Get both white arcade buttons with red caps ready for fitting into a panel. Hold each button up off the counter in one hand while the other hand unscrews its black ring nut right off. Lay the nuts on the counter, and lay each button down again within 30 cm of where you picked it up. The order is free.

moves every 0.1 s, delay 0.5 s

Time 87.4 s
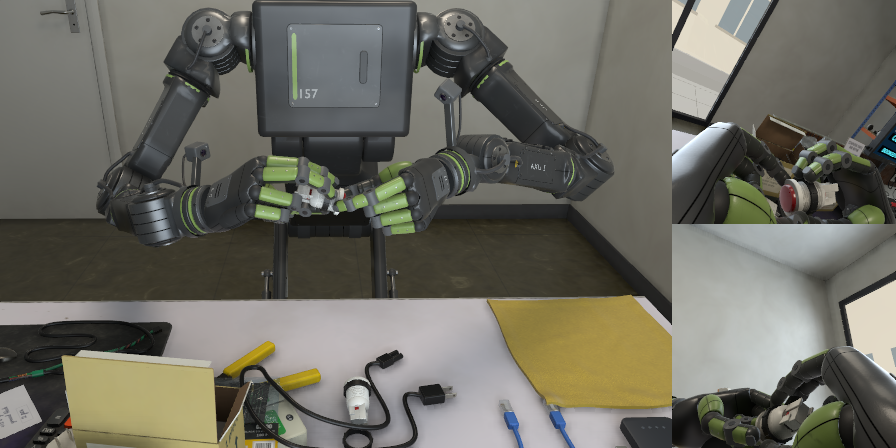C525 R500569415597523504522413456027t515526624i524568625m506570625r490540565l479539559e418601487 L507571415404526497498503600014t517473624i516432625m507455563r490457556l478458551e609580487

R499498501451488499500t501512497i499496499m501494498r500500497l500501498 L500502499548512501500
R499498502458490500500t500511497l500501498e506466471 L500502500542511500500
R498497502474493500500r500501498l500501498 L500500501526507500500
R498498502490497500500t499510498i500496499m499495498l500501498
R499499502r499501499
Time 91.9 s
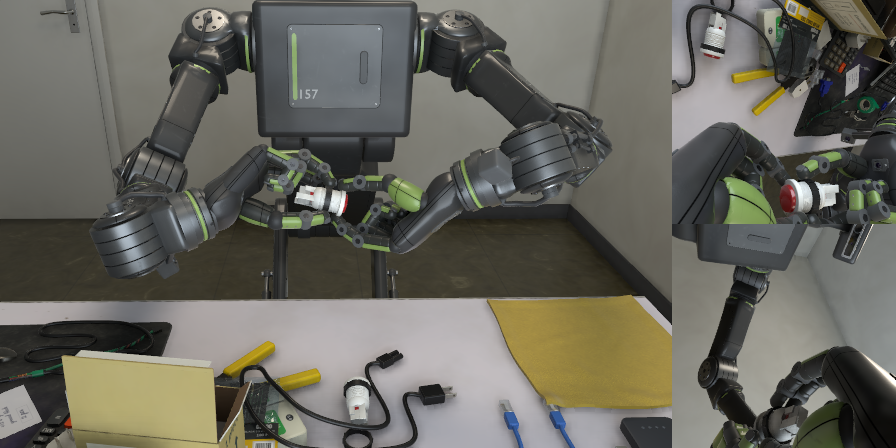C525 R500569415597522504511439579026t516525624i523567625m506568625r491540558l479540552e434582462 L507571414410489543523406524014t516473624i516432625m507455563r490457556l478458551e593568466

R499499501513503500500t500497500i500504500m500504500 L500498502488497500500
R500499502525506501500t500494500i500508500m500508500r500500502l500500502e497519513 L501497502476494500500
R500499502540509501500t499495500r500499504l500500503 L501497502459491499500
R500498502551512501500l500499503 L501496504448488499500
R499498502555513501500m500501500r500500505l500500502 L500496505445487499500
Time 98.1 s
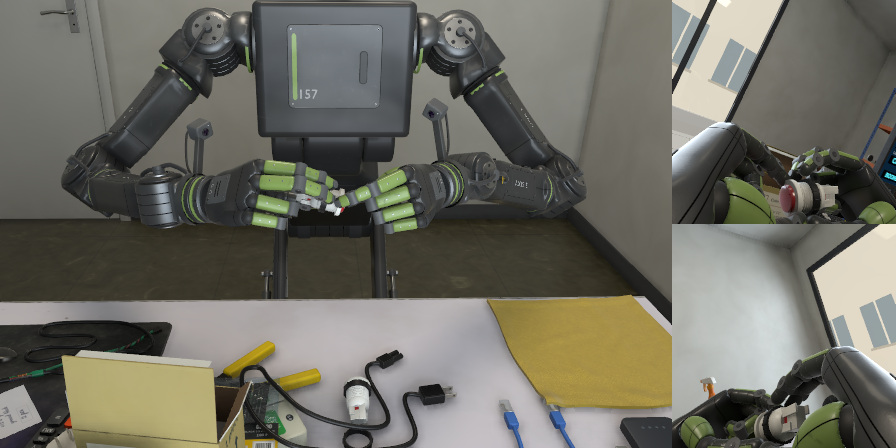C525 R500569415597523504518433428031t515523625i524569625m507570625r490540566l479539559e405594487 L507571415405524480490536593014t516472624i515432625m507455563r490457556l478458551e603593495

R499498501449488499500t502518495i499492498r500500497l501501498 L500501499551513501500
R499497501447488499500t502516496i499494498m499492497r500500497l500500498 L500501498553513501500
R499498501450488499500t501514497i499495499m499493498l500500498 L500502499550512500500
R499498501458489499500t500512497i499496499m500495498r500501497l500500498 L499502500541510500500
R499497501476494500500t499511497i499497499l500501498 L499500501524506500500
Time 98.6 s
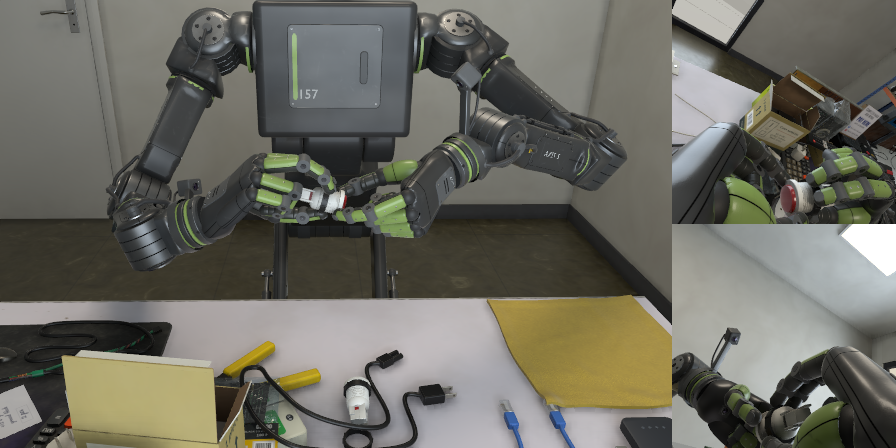C525 R500569415597522503522403499025t515527624i524566625m506569625r490540562l479539556e425597477 L507572414404522515506461592014t517473624i515432625m507455563r490457556l478458551e605576479

R500497502492498500500t499509498i500497499m500496499
R500498502t499508498i500498499m500497499r499501499l500501499 L500500503t501475492i503523492
Rt499509498i500497500m500496499l500501499
Rt499507499m500497499r500501499
R499499500501501501500t500502500i500499500m500499500r501500500 L500500500499500500500
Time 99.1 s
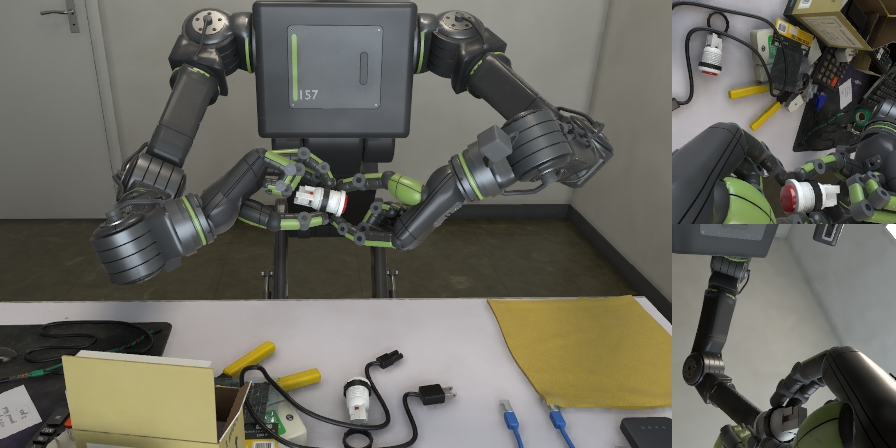C525 R499569414598522504511437577026t516526624i524566625m506568625r490541558l479540553e433583462 L507571414410491543522406527014t517473624i516432625m507455563r490457556l478458551e592570466

R499499501503501501500t500499500i500501500m500501500l500499501 L500500501497499500500
R499498502509502500500t500497500i500503500m500503500r500499501 L500499502490498499500
R500498502518504500500t500496500i500505500m500505500 L500498502481496499500
R500499502534508501500t499494500i500507500m500505500r500499504l501498502e493525521 L500496502466492499500
R499499502548512502500t499495499i500505500r500499504l501499505 L501495503452489499500
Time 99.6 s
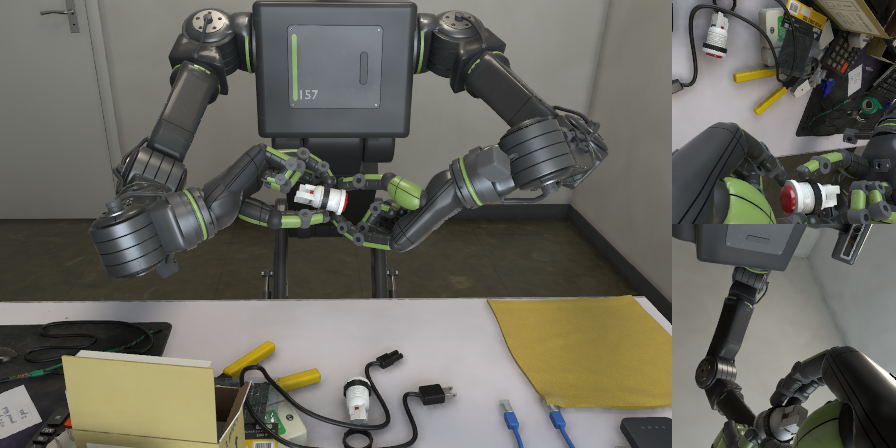C525 R499569415597522504511439578027t516525625i524567625m506569625r490542556l478542551e433582462 L507571414410490543522406525014t516473624i515432625m507455563r490457556l478458551e591570466

R499498502554513501500t499497499 L501495504446488499500
R499498502555513501500t499500500r499501504l500500503 L500496505445487500500
R500499501553512501500l500500502 L499496506447488500500
R500499501550512500500r500501503l500500502e466505530 L499497506450489500500
R500499501546512500500r500500502 L499498505453490500500
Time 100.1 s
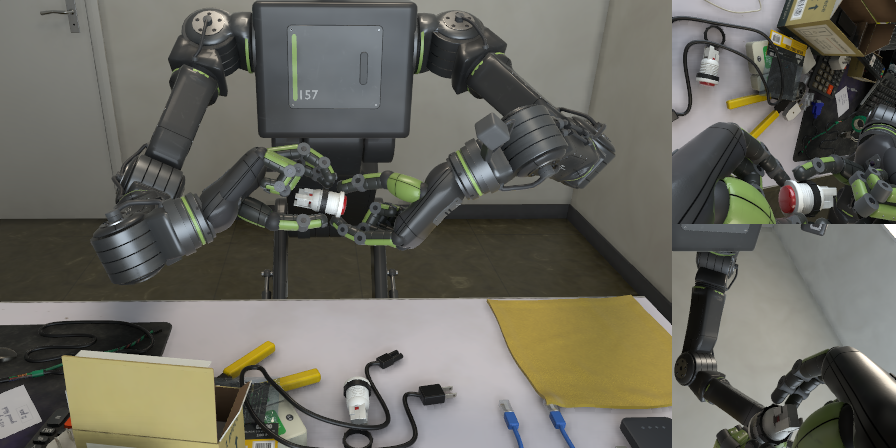C525 R499569415597523503519414547040t516519625i524574625m506574625r491540559l479539553e429593471 L507572414407509535516423562014t515473624i515432625m507455563r490457556l478458551e601573474

R501499501542511501500l500500501 L499499505457490500500
R500499501529507501500r500499501 L499500503471493500500
R499499501512503500500 L500501501488497501500
L500500499498499501500
Rl501500501
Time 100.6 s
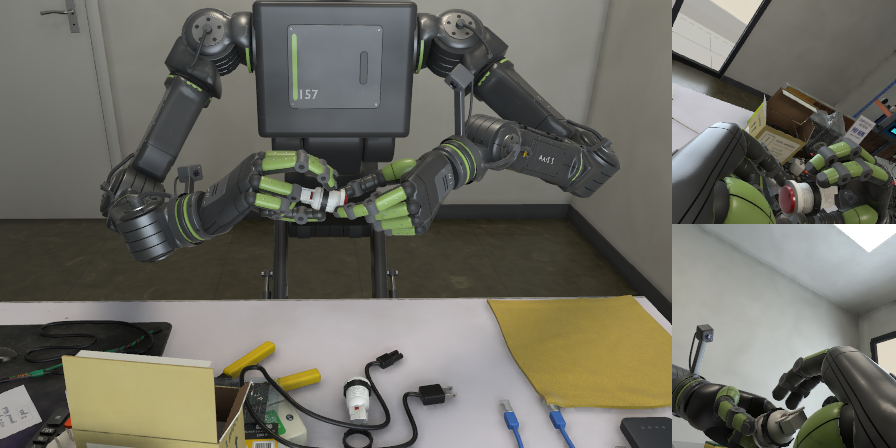C525 R499568415597522504521417449042t515518625i524575625m506575625r490541565l478539558e410598487 L507571415404527493496511599014t515473624i515432625m507455563r490457556l478458551e606588491

hold
Rt500503500i500497500m500497500
Rt500505500i500495500m500495500
R500499501498500500500t500505500i500495500m500495500 L500498501502501501500
R500499501492499500500t500505500i500495500m500495500 L501498500507502501500
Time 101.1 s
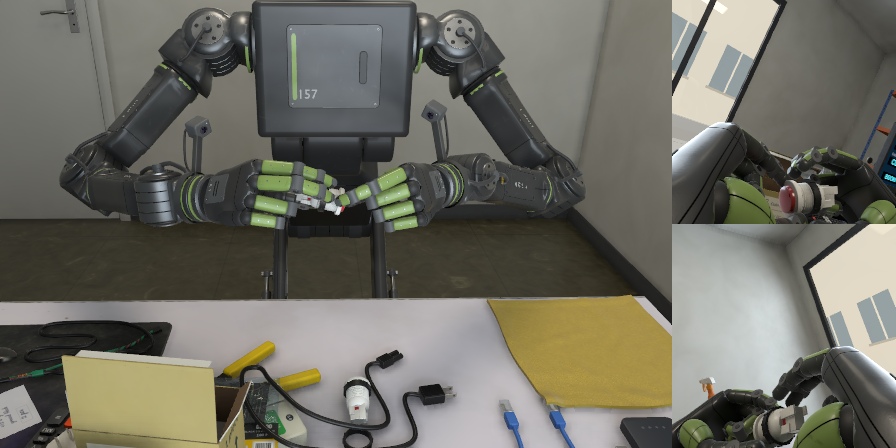C525 R499568415597522504517439422042t515518625i524575625m506575625r490540566l478539559e401590487 L507571415406523476488544589014t515473624i515432625m507455563r490457556l478458551e601597497

R500500501485497500500t500501500i500499500m500499500 L501499500514503500500
R500500501474494500500t500508498i499496499m500496498r500500499l500500499 L501499499527506500500
R499499501462491499500t501512497i499495499m500494498r500500497l500500497 L501499497539509501500
R499500500455489499500t501513497i499494499m500494498 L501500496545510501500
R499499500453489499500t501514497i499493499m500492498r500500497l501500497e539499472 L502501496547510500500e496472471
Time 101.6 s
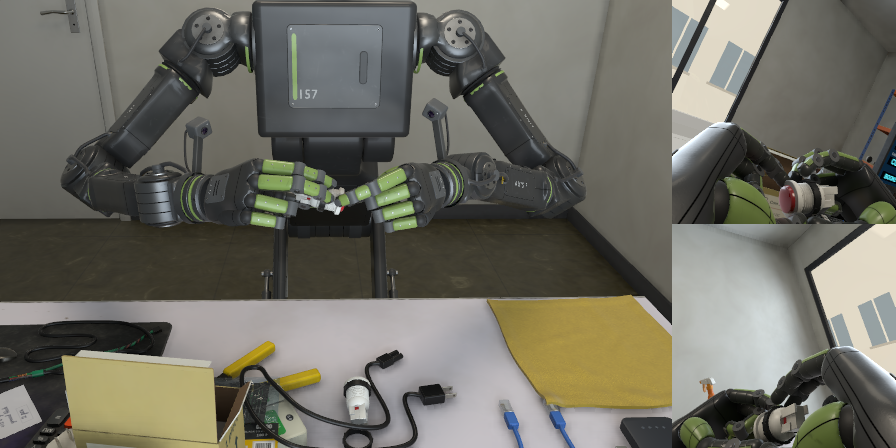C525 R499568415597522503517435426031t515523625i524569625m506570626r490540566l479539560e403592488 L507571415405523479489539591014t515473624i515432625m507455563r490457556l478458551e602595496

R499499501452488498500t501515496i499493498m499492497r500500497 L501501497549511500500e484484472
R499499502449487499500t501516496r500500497l501501498 L500502498551513501500
R499498502446487499500t501514496i499495498r500500497l500500498 L500501498553513501500
R499498501450488499500t501513497m500495498r500500497l500500498 L500502499549512500500
R499498501458490499500t501512497i500496499l500500498 L500502500541510500500
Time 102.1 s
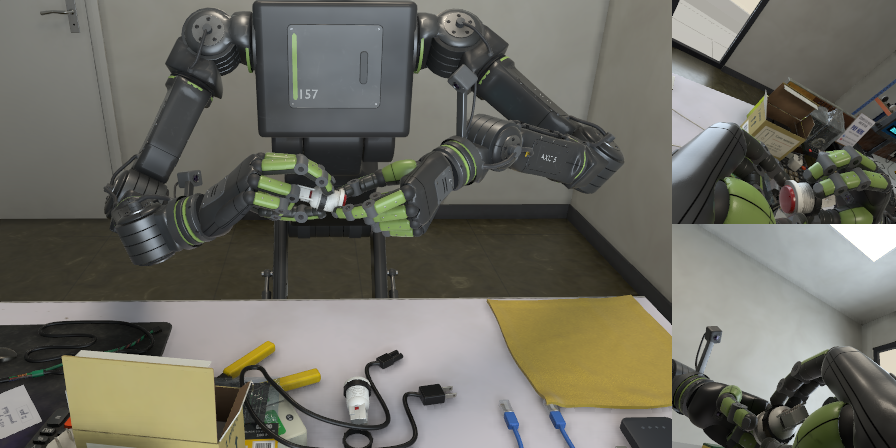C525 R499569414597523503523403489026t515526624i524567625m506568625r490540563l479539557e423599481 L507571414403523511504470595014t515473624i515432625m507455563r490457556l478458551e607578482

R499498502476494500500t500510497r500501498l500501498 L500501501524506500500
R499498502492498500500t499509498i500496500m501496499 L500499502508503500500
Rt499511497i499496499m500495498l500501499 L500499502
Rt500512497i499494499m500494498r499501499l500501499
Rt500509498i499496499m500495498 Lt501475491
